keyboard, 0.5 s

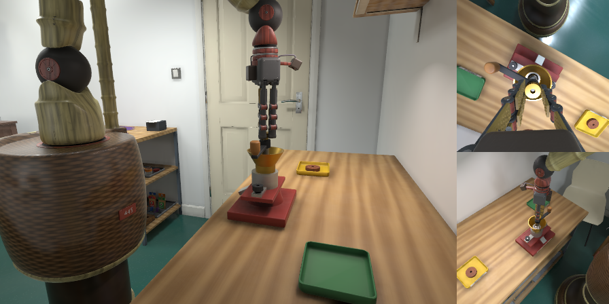R 94 119 745, 0 100 0, -17 0 99, 30. Base. Camera 346, -1 23 97, 100 3 0

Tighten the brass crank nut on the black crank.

> q3 z11
